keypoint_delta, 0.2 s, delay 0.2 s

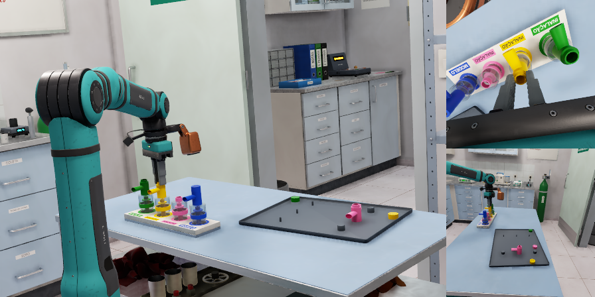R -222 401 1828, 0 100 0, -53 0 85, 19. Camera 530, -1 17 98, 100 8 0

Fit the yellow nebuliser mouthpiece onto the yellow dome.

R499498499498500505503500497
